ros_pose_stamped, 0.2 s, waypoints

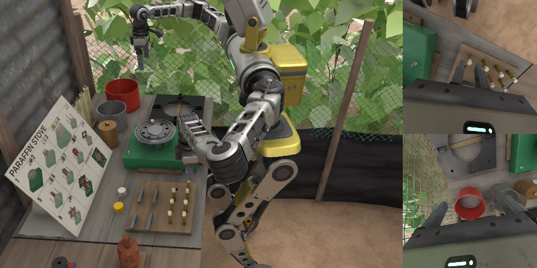R 423 -363 236, 0 0 -100, 19 98 0, 110. L 286 199 81, 0 1 -100, 0 100 1, 23. Base. Camera 363 1114 947, -10 -79 -60, -99 13 0
right_pose: {position: {x: 0.4233, y: -0.3632, z: 0.2360}, orientation: {x: 0.095, y: 0.995, z: 0.002, w: 0.000}}
right_gripper: {position: 0.1100}
left_pose: {position: {x: 0.2858, y: 0.1990, z: 0.0809}, orientation: {x: 0.001, y: 1.000, z: 0.003, w: 0.001}}
left_gripper: {position: 0.0234}
base: {forward: 0.0000, left: 0.0000, turn_left: 0.000}

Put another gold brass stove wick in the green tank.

left_pose: {position: {x: 0.2862, y: 0.1981, z: 0.0704}, orientation: {x: 0.001, y: 1.000, z: 0.001, w: 0.002}}
